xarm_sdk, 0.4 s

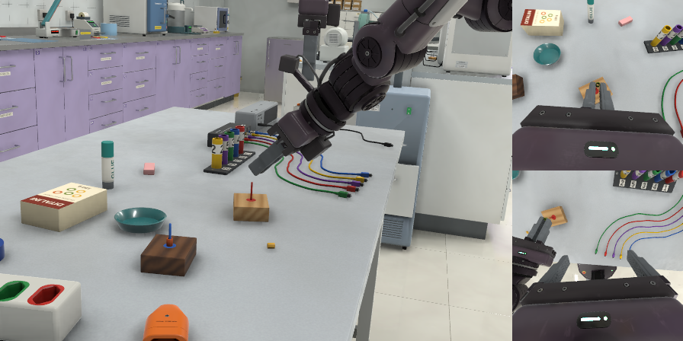R 549 -49 223, 0 0 -100, 0 -100 0, 110. L 611 102 83, 65 -27 -71, -39 -92 0, 7. Camera 532 974 313, 9 -96 -26, -99 -11 5
right.set_servo_cartesian([549.2, -49.1, 222.8, 179.8, 0.0, 0.0])
right.set_gripper_position(850)
left.set_servo_cartesian([611.1, 102.5, 83.4, -179.9, -45.1, -22.7])
left.set_gripper_position(57)

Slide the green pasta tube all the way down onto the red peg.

right.set_servo_cartesian([549.2, -49.4, 222.7, 179.9, 0.2, 0.0])
left.set_servo_cartesian([613.6, 104.5, 75.3, -179.9, -45.1, -22.7])
left.set_gripper_position(51)
